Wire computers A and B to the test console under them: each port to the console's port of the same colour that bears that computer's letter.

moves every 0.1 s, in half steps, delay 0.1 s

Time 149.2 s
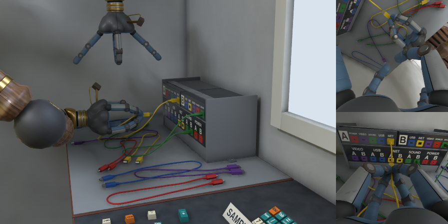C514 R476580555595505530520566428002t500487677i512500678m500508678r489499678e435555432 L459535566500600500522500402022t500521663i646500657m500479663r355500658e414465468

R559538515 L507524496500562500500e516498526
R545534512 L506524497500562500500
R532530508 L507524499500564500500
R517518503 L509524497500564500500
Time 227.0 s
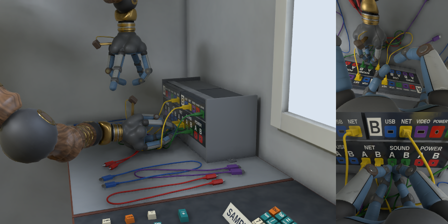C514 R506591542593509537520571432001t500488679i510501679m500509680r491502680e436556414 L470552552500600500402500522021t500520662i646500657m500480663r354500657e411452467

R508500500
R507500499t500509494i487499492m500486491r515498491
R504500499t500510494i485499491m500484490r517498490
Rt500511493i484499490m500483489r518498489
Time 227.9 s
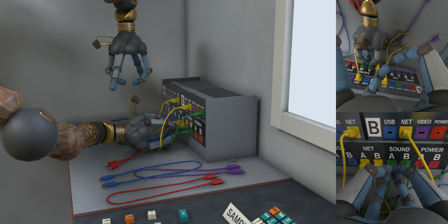C514 R508590542593509537520571432001t500488679i510501679m500509680r491502680e436555414 L470552552500600500402500522021t500520662i646500657m500480663r354500657e411452467

R514500500i471499479m500469478r532498477
R518500499
R523500500
R523500500
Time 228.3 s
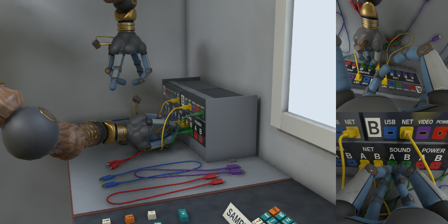C514 R509590543592509537520571432000t500489679i510501678m500508679r492502680e437555415 L469552552500600500402500522021t500520662i646500657m500480663r354500657e411452467

R527500499
R533500499
R533500499
R533500499
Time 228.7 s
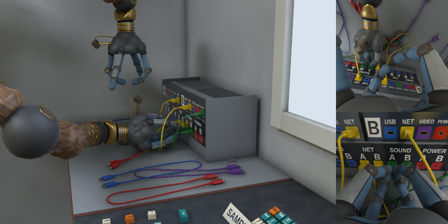C514 R510591543592509537520571432000t500489679i509501678m500508679r492502680e437555416 L469551552500600500402500522021t500520662i646500657m500480663r354500657e411452468

hold
hold
R524500496 L494508508500504500500
R517500495 L485514519499510501500
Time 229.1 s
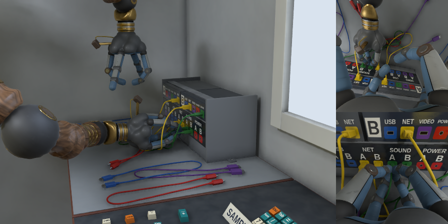C514 R510591543592509537520571432000t500489679i509501678m500508679r492503680e437555416 L469552552500600500402500522021t500520662i646500657m500480663r354500657e411453468

R509500492 L471522533496518501500
R503500492t500520487i472499481m500471479r531497478 L459530544494526503500e534500556
R502500490t500513491i481499487m500480486r521498485 L448538558493532504500e542502573
Rt500500497i499499496m500499495r502498495 L438542568493536504500e546510583
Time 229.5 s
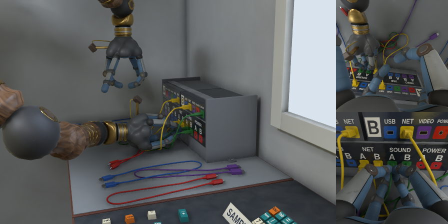C514 R509591543592509537520571432000t500489679i509501678m500508679r492502680e437555415 L464556560498600497406500535021t500520662i646500657m500480663r354500657e415453473

R500500494t500491499i511499500m500513499r488498498 L433544572493540504500e548518590
Rt500490500i514499501m500515500r486498499 L435548574493542504500e547526596
R496500493t500490501i513500503m500517503r485498501 L445556575494540506500e547540601
R493500493t500496501i508500502m500513503r488499502 L459564573494536506500e544550604
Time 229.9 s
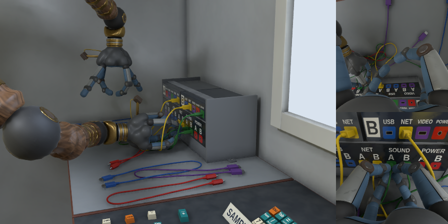C514 R510590543593509537520571432015t500481678i517500677m500515677r484500677e437555414 L451566576494600492421500561021t500520662i646500657m500480663r354500657e422455487

R480502491m500510502 L495576558496526504500e539564598
R465502487t500502500i503500501m500507502r495501502 L525586540499514501500e531576584
R447498479t500501500 L542578524e522570573
R434490472m499502501r498502501 L542562512
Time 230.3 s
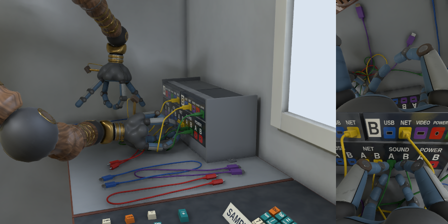C514 R506590542592510537520570432030t500477679i522500679m501526679r474499678e436556413 L448583589489599490435500576021t500520662i646500657m500480662r354500657e429467502

R419470470i501500500m499500501r500502501 L534544506
R407454467500498497500i499500500m499499500r501502500 L521532505
R402448458499492499500m499498500r504500500 L510530502
R402448450500484500500t500496500i502500500m499502500r500500499 L504530499
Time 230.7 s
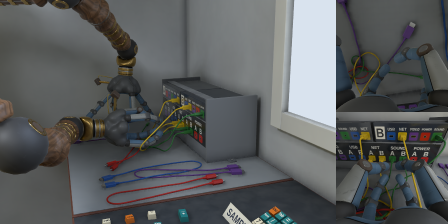C514 R490584536592509538521570432030t500477679i524500679m500527680r473501680e433559404 L455594592488599490435500576021t500520662i646500657m500480662r354500657e431476508

R405454439499470501500t500491500i508500500m500508500r494499499 L500528497500500500500
R410460432499456501500t500486500i513500500m500512499r488500499 L499526496e505522534
R414466427497450503500i511500500m501509499 L500522497e505518534
R415470429497448503500 L499520499e504518530
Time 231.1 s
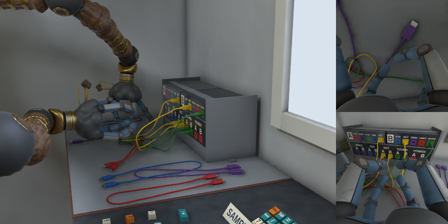C514 R469573525582511557534570437044t500468679i530500679m499532679r469500678e436549382 L456600592488599490435500576021t500520662i646500657m500480662r354500657e431481510

R417470430497446503500 L487512501e504512527
R417470430497446503500 L474504502
R421472432497450503500 L462500503
R429474440497456503500 L455500505r501500501
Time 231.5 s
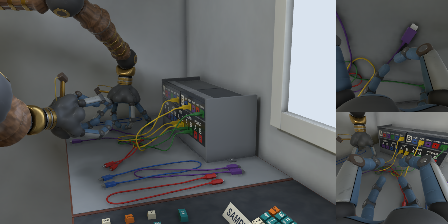C514 R450567511554514583554569453055t500463679i537500679m500537678r463500678e441523356 L454603593489599490435500576021t500520662i646500657m500480662r353500657e431481510

R443480452497462503500 L450502500
R460488464499472501500 L451502495e502498517
R476494475499482501500 L449500488
R488498487 L452500479
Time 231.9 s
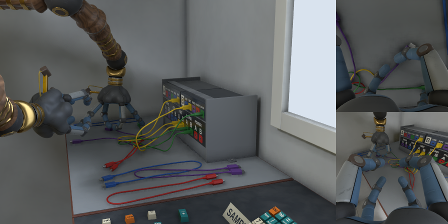C514 R436562501531517594564570467055t500463679i537500679m500537678r463500678e437505342 L443603593489599490435500576021t500520662i646500657m500480662r353500656e431480509

R497502494 L461492477
L471476481
L483464488e504478513
L492460494
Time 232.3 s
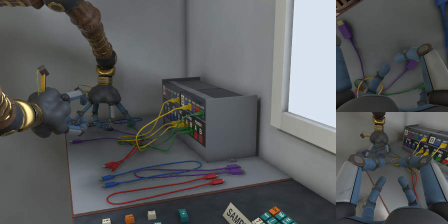C514 R435562500527518595564570469055t500463679i537500679m500537678r463500678e436503340 L435600589489599490435500576021t500520662i646500657m500480662r354500657e430477504

L497468497
L500486497
hold
hold
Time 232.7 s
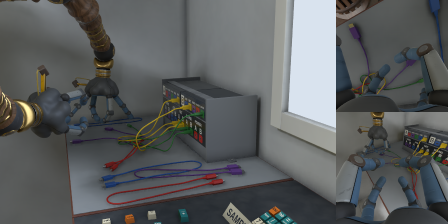C514 R435562500527518595565570469055t500463679i537500679m500537678r463500678e436503340 L434594589489599490435500576021t500520662i646500657m500480662r354500657e430473503

L499500499
hold
hold
L499500499
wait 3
L501488501501486499500
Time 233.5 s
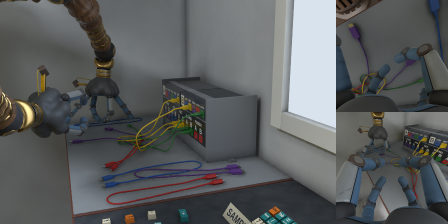C514 R435562500527518595564570469055t500463679i537500679m500537678r463500678e436503340 L434594589489599490435500576021t500520662i646500657m500480662r354500657e430473503

L507478504504472499500
L513466510506456500500e506486533
L517460512506444500500e506480533
L517456515506438500500e506482533
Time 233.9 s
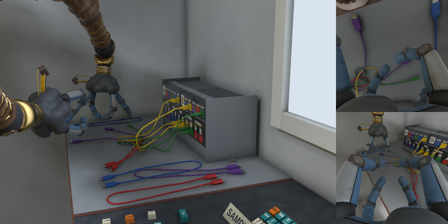C514 R435562500527518595564570469055t500463679i537500679m500537678r463500678e436503340 L436590591491599490421499561021t500520662i646500657m500480662r354500657e430470503

L517456515506436500500e505482528
L517456515507436499500e504482524
L517454515507436499500e504486524
L518454513506436500500e504486524
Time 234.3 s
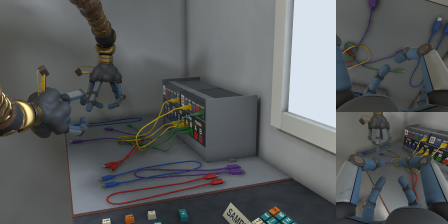C514 R435562500527518595564570469055t500463679i537500679m500537678r463500678e436503340 L440580594496600492402497517021t500520662i646500657m500480662r354500657e429464504

L517456515507436502500e504488524
L518456513508436500500e502488520
L519458515507436499500
L526468522507436499500
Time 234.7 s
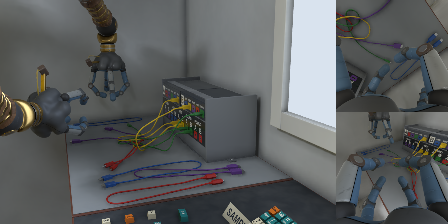C514 R435562500527518595564570469055t500463679i537500679m500537678r463500678e436503340 L444570598499600496405497468021t500520662i646500657m500480662r354500657e428459503

L536486532506440500500
L549524542504458499500e520538570
R500502497 L557556551503478500500e522554587
L553570546501492499500e519564587
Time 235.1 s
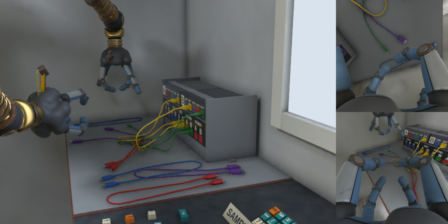C514 R435562500527518595565570469055t500463679i537500679m500537678r463500678e436503340 L452568605500600500427499432021t500520662i646500657m500480662r354500657e430463507

L540570536e513558574
L522556520e507542557
L507540504
L500522497
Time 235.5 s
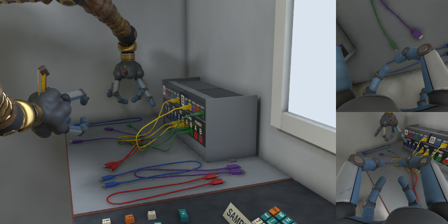C514 R435562501527518595564570468055t500463679i537500679m500537678r463500678e436503340 L461582614499600500429499429021t500520662i646500657m500480662r354500657e432474518

L500508497501500499500
hold
hold
R496502482 L494516497
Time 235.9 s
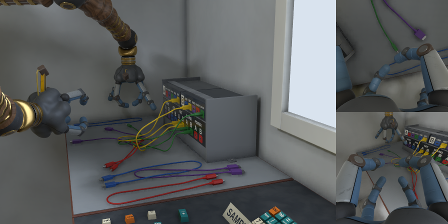C514 R435562500527518595564570469055t500463679i537500679m500537678r463500678e436503340 L462585614500600500429500429021t500520662i646500657m500480662r354500657e432475518

R491500462 L492534497
R484500440 L490554498500502500500
R482502429 L489564500e501544538
R484504435 L489564500e501538541
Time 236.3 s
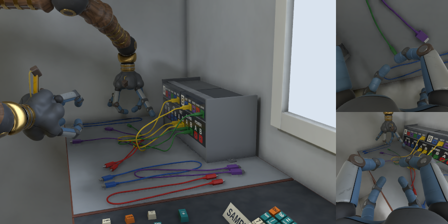C514 R432561491527518595564570468055t500463679i537500679m500537678r463500678e430501333 L460593614499600500429500430021t500520662i646500657m500480663r354500657e432480519

R490502452 L492550500
R495502474e493500496 L494536500
Re507508507 L499524499
R500502494 L499520496
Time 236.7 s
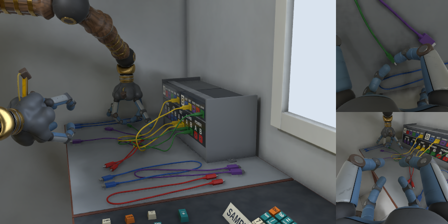C514 R430561484527518595564570468055t500463679i537500679m500537678r463500678e420498325 L459603615500600500429500430021t500520662i646500657m500480663r354500657e432486522

L497520497t500498500m500502500
L499512499t500496500m500505500
L499506499t500496500
Lt500496500m500504500
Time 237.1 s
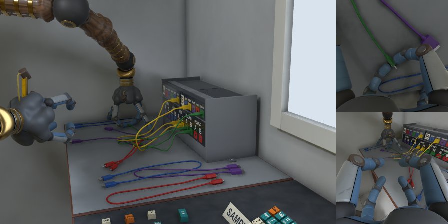C514 R430561484527518595564570469055t500463679i537500679m500537678r463500678e419498324 L459607615500600500429500430015t500517662i646500657m500482662r354500657e432489523

L499504496t500496501m500504501
L499506496t500496501m500504501
Lt500501500m500500501
Lt500498498i498500501m500504497r502500502
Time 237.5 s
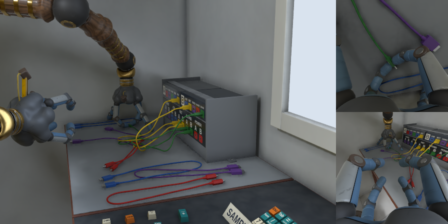C514 R430561484527518595565570469055t500463679i537500679m500537678r463500678e419498324 L459607615500600500429500430009t500514663i646500657m500485663r354500657e432489523

L497504497i496500503m500504496r505500504
L497494497i494500505r505500504
L500484497i494500505m500504498r505500504
L500474497t500498499i494500505r506500505
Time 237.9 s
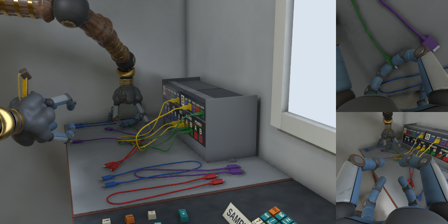C514 R430562484527518595564570469055t500463679i537500679m500537678r463500678e419498325 L459606615500600500429500430006t500513662i641500661m500487661r359500662e432489522

L497470497t500498499i494500505r507500505
L497464497t500497498i493500505m500504498r506500504e502482517
L500456497t500496498m501505497r505500503e504474521
L501438499t500496497i496500503m501506496r506500504
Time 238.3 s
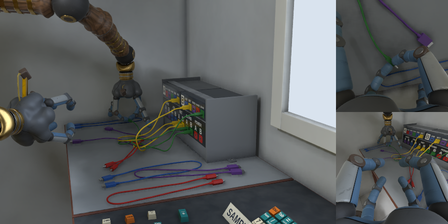C514 R430562484527518595564570469055t500463679i537500679m500537678r463500678e419498324 L459599615500600500429500430005t500513662i633500667m500488661r366500667e432485521

L499422499t500495497i495500503m501507496r506500504
L499414496t500495496i495500503m500508495r507500504e503458511
L497412497t500494496r506500503e501452516
L499412499t500493495i495500503m501509493r506500503e500456514
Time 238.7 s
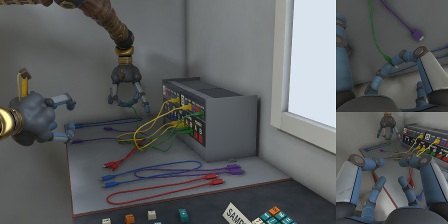C514 R430561484527518595565570469055t500463679i537500679m500537678r463500678e419498324 L459582615500600500429500430005t500512662i628500671m500488662r374500672e432475518

L500416494500502500500i494500503m501510493r505500503e498458513
L501422475500510500500t500492495i494500503m501511492r505500503e496458496
L500436448499518501500i494500503r505500503e492462474
L499460418500530503500t500492494i494500503r504500502e488472453
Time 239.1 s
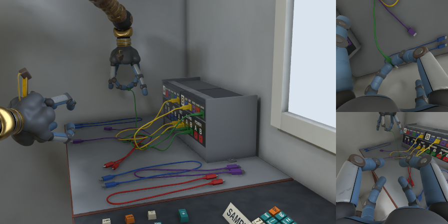C514 R430561484527518595564570469055t500463679i537500679m500537678r463500678e419498324 L459564611501600500425501434004t500511662i622500674m500488662r380500675e431463513

L499482398501538501500e484480440
L498492388500540500500e480484433
L498494388499542501500m501512491r502500501e477486436
L498496388499542501500e474486439
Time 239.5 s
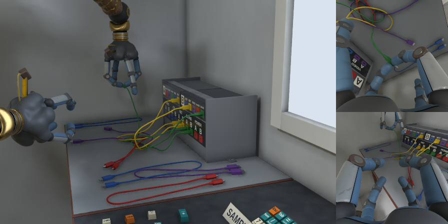C514 R430561483527518595564570469055t500463679i537500679m500537678r463500678e419498324 L459560590501600500410501457004t500511662i617500677m500488662r383500676e426457495

L498496388499540501500e470484437
L498494388500540500500e467482440
L498494388500542500500e466484444
L498494388499542501500e464484448
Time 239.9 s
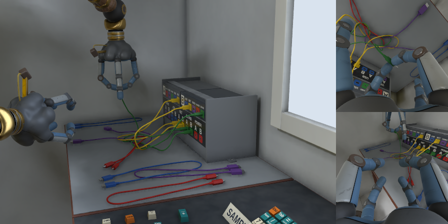C514 R430561484527518595564570469055t500463679i537500679m500537678r463500678e420498325 L458558566501600500401501487004t500511662i617500677m500488662r384500677e417452476

R501502499 L498496391500540503500e462486448
R505502511 L498500397501540501500e463488455
R511502529 L501506411500540500500e471490467
R514502550 L505524470497526500500
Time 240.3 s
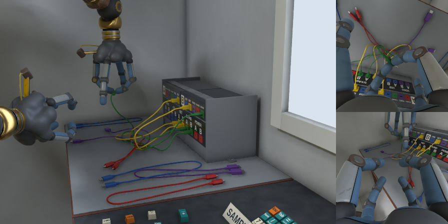C514 R431561486527518595565570469055t500463679i537500679m500537678r463500678e421499326 L458558543500600501402500519004t500511662i617500677m500488662r384500677e405449461

R518502563 L505540531497510500500
R520502558 L505538551
R512502541 L503526538
R504500516 L500510514
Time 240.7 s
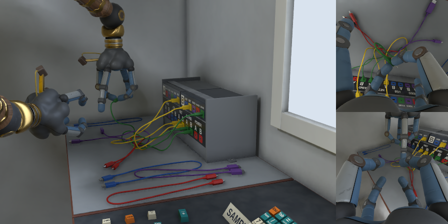C514 R435562499527518595564570469055t500463679i537500679m500537678r463500678e433504337 L459565548500600499404500527004t500511662i617500677m500488662r384500677e408453463

hold
hold
R499502496
hold
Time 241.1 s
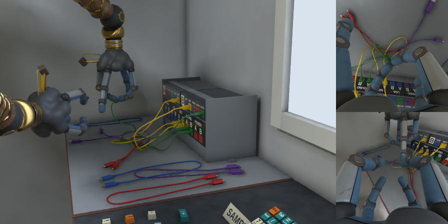C514 R435561500527518595564570469055t500463679i537500679m500537678r463500678e435504339 L459565549500600499404501527004t500511662i617500677m500488662r384500677e409454464

hold
L500504500
R502502496
hold
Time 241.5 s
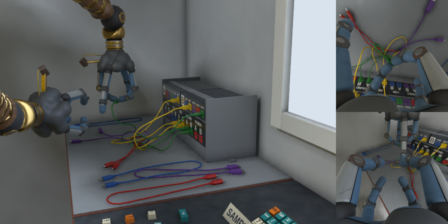C514 R435562501527518595564570469055t500463679i537500679m500537678r463500678e435505340 L459566549500600499404500527004t500511662i617500677m500488662r384500677e409454465

R500502497
hold
hold
R513496499 Lt500493494i499500500m501511492
R527490502 Lt500494495m501510493
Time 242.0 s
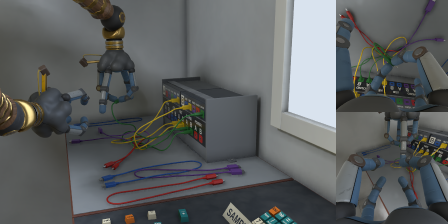C514 R435562501527518595564570469055t500463679i537500679m500537678r463500678e435505340 L459566549500600499404501527004t500511662i617500677m500488662r384500677e410454465

R542484509
R555478520501500499500
R554482548
R545492582e580500601
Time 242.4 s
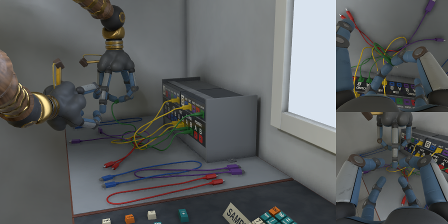C514 R446557505527517595565569469055t500463679i537500679m500537678r463500678e438501342 L459566549500600500404501527004t500511662i615500677m500488662r384500677e410454465

R537498611e570542619 Lm501509493
R536500624t500502500i498500500m500499500r501500500e561554627 Lt500495496
R525504601t500505500i495500500m500496500r504500500e554534617
R516510565t500505500i495500500e543512594
